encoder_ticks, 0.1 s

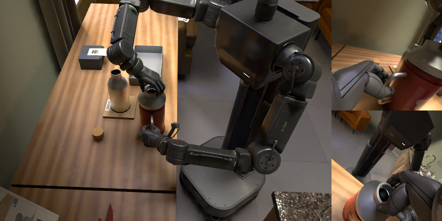R joints 107 39 -112 96 140 -81 -98, 431 -126 233, 0 0 -100, -80 60 0, 48, tips 12 12 104, 18 72 105, 3 72 105, -10 65 102, -23 67 92. L joints 32 20 -41 87 89 -56 11, 479 -54 111, -50 -71 -50, -82 58 0, 12, tips 13 -27 104, 18 -52 105, 3 -51 105, -11 -52 102, -23 -54 91. Torso joints 763. Base. Camera 824 533 964, -39 -55 -74, -83 56 2
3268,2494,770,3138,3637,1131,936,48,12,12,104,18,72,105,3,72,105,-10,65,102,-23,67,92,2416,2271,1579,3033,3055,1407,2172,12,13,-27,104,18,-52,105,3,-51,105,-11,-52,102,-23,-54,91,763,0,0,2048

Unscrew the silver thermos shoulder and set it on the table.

3349,2493,736,3140,3701,1124,953,33,16,54,88,17,46,100,4,56,102,-10,62,101,-23,67,92,2416,2272,1579,3034,3055,1407,2173,12,13,-27,104,18,-51,105,3,-52,105,-11,-52,102,-24,-53,91,762,0,0,2048
